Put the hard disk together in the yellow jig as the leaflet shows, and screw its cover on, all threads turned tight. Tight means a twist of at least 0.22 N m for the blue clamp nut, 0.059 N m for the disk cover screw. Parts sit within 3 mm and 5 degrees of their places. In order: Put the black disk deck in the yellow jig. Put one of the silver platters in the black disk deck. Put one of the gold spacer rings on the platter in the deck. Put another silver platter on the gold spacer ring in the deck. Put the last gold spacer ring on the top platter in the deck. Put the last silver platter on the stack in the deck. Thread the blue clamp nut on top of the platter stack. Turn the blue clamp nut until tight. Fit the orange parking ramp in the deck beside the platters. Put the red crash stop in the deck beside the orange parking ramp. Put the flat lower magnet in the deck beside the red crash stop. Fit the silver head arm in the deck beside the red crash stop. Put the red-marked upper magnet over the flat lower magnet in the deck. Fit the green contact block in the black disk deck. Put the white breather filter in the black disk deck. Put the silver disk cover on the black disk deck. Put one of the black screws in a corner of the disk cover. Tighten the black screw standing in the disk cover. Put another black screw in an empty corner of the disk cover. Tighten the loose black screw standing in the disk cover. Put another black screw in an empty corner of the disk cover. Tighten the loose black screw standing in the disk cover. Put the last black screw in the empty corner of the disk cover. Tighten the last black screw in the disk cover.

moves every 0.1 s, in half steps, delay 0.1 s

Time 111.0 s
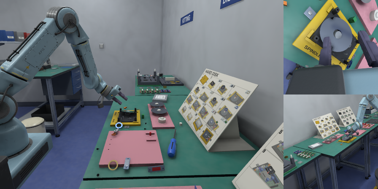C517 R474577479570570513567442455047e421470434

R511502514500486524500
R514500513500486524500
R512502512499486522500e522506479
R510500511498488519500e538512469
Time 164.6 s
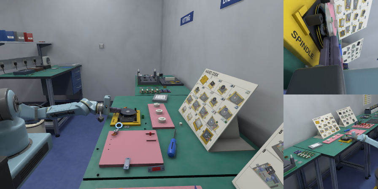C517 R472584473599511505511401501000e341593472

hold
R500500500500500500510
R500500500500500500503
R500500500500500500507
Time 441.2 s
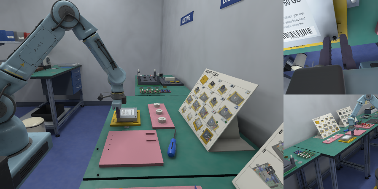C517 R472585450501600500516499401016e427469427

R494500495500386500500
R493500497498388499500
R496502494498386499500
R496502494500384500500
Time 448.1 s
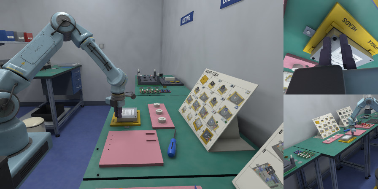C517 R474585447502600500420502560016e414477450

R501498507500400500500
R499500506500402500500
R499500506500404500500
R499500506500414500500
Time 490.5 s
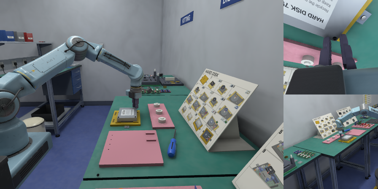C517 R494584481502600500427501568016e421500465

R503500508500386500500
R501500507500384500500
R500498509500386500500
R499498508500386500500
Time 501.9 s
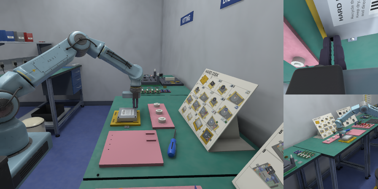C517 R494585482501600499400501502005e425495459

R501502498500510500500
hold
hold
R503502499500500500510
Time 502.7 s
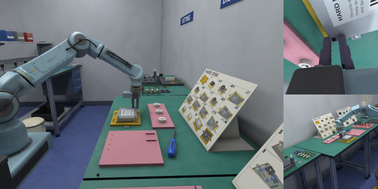C517 R495585482501600500401501511014e425496459

R500500500
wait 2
R500488500
R499478497500498500508
R494476480500486500500
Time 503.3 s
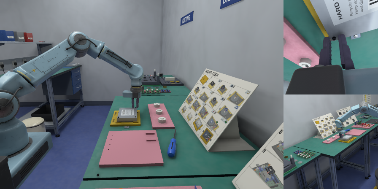C517 R495583482501600500401501511014e425496459

R491480457500470500500
R485482430500454500500
R481484415500442500500
R480484408500436500500
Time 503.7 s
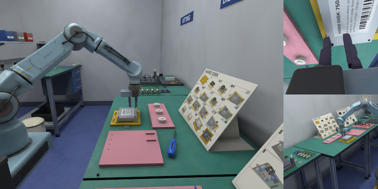C517 R492579470501600500401501485022e424487453

R480486408500434500500
R479486405498432499500
R479486405498434499500
R479486405499434502500
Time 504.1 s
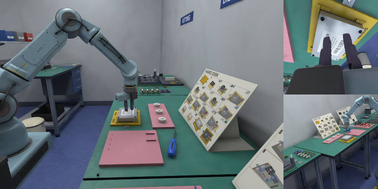C517 R488576450502600500421501439022e425475438

R481486406499434502500
R480490403498432499500
R480492403498432499500
R481498406500434500500
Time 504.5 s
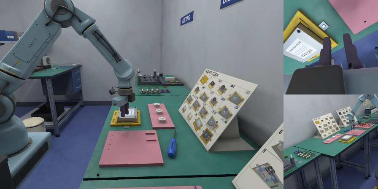C517 R483574428501600500461500408022e426466422

R480504408500434500500
R481510406498434499500
R481512406498434499500
R482512404500432500500e505492421
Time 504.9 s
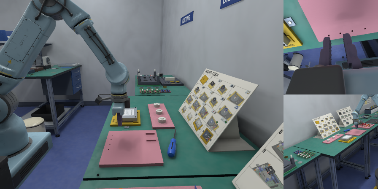C517 R479575408501600500510499400022e427461406

R481510406500434500500e503494420
R479512405498434499500e500496426
R478512407498434499500
R480514408498434499500
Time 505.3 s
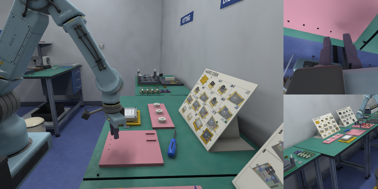C517 R476578390501600500551499414022e428460389

R484516409500438500500
R484524423500452500500
R488532440500466500500
R491538461500482500500
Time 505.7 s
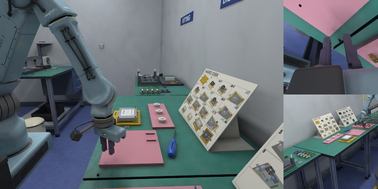C517 R471583369501600500585499447022e428461374

R495534476
R497522488498500499500
hold
hold
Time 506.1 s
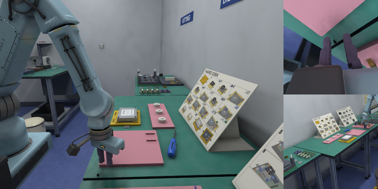C517 R470589364501600499588499452022e432465369

hold
R493502486500484500492
R484504471499466502500
R480508462499458502500
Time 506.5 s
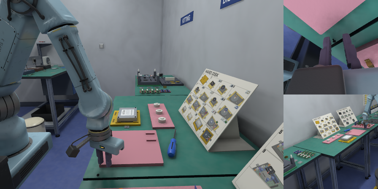C517 R469589362501600499591499459018e432465368

R482512466499458502500
R489520475500472500500
R495524487500488500500
R497522497500496500500
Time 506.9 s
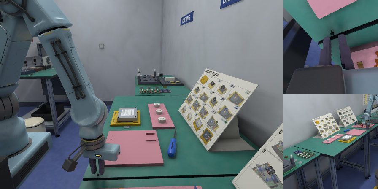C517 R466592356500600499598499482014e432466361

R500516500
R500510500
hold
R500500500
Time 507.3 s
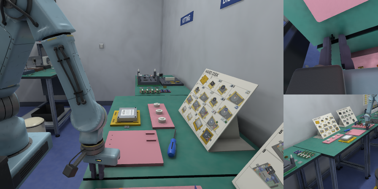C517 R466595356500600499599500484014e434469360

hold
R500500500500500500496
R502500501
R503500499501500503487
hold
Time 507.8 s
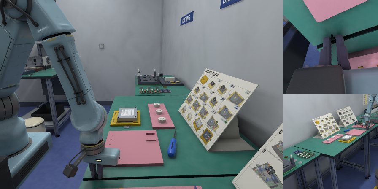C517 R466595356500600499599500484008e434469360

R500498500500500500500
hold
R500500500
hold
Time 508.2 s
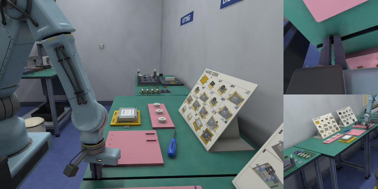C517 R466595356500600499599500484006e434469360

hold
hold
R500484500
R499468502
R500456511
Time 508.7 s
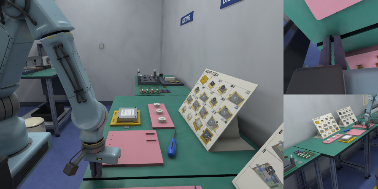C517 R466593356500600499599500484006e433468360

R501452522496498498500
R501450547491494496500
R501456571485490493500
R503470582480486491500e481474592
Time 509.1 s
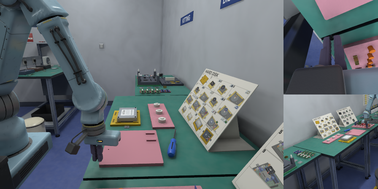C517 R466582363502600495599497487006e426461367

R503482582476486489500e487484588
R503488582477486488500e489490587
R504488589476484489500e492494586
R505486592474484490500e493498576
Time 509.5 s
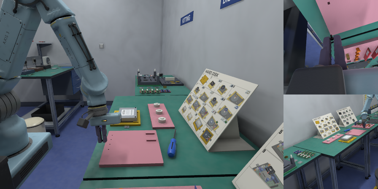C517 R467578382512597479599488499006e422457387

R505486596470484489500e497504566
R504486603468484488500e500510572
R505486612467482490500e504516585
R506488619465482491500e507526597
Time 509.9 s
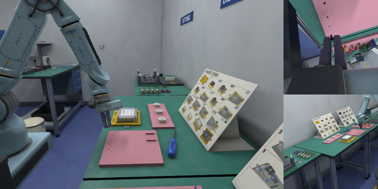C517 R468575403523589460597481515006e421457403

R505494621463482490500e510538605
R504502622462484492500e509550612
R504506624459484493500e507562617
R504510622459484495500
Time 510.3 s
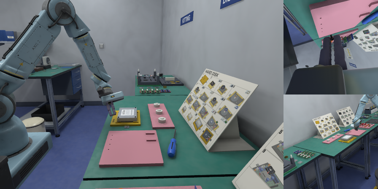C517 R469574430535573441593482533006e423465425

R504512622459486495500
R505514625458488496500
R505514621460490497500
R506516614461490498500
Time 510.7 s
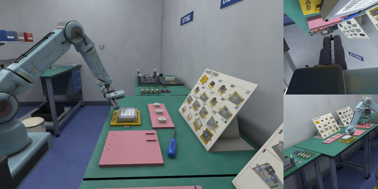C517 R469576458544550426588491546006e420482451

R504518603466492498500e472600586
R503522576476494500500
R505522544487498501500
R503512519494498499500
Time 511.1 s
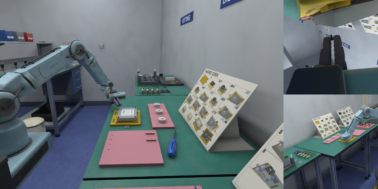C517 R469580477549533419585500552006e414502470

hold
R501500498
hold
hold
R504502502
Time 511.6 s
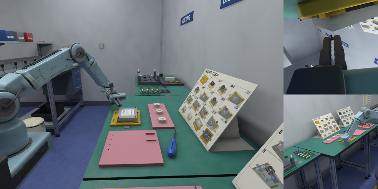C517 R470581479550532419585500552006e413506472

R507504503
R507506503
R507506503501500498500
hold
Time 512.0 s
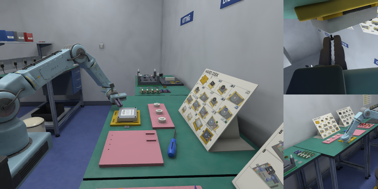C517 R470581479550532419585500552006e414507472

hold
hold
R499502502
R499504502
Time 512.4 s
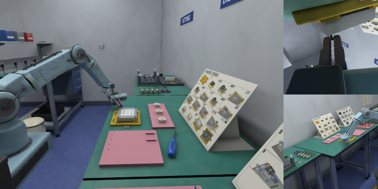C517 R471582480550532419585500552006e414508472

R499506502
R500506500
R500506500
hold
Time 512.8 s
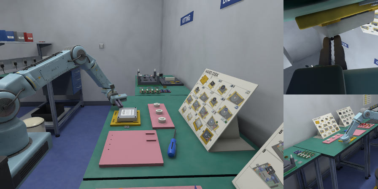C517 R471583480550532419585500552006e414509473

R500500500
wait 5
R499500497500500500510
hold
R498500499
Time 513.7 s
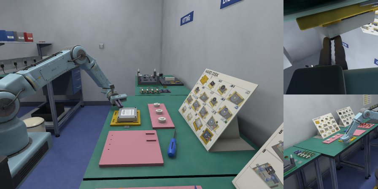C517 R471583480550532419585500552007e414509473

hold
hold
R500498500
R500494500
R498490499502498501500
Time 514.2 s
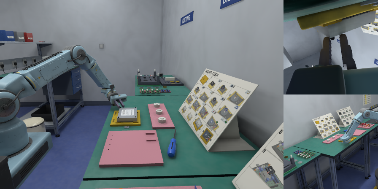C517 R471583480550532419585500552016e414509473

R497488501513484510500
R497490503528468521500
R499494502540456533500
R502502501543448541500
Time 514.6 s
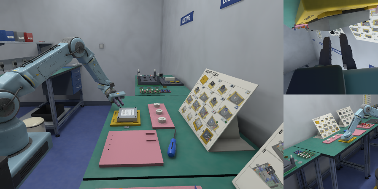C517 R470581480557547433576501566016e415499467

R503502499542444549500
R500502500539444555500
R500502500532446556500
R502502501523452552500e550470408
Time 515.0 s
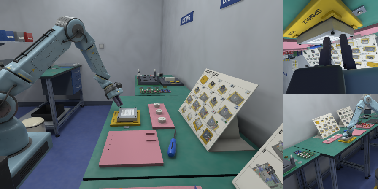C517 R471582480551582475543501590016e424479445

R504500502515456550500
R504500500511458549500
R505500498508460545500
R504502500505464542500
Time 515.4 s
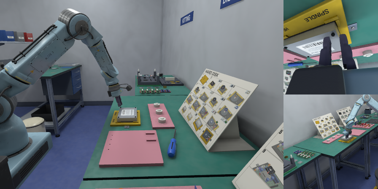C517 R471582480526596495514502599016e436476427

R504502502503474532500
R503502499499484522500
hold
hold
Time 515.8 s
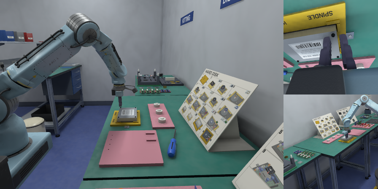C517 R471583480502600499493501600016e446482419

hold
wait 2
R500502500
hold
hold
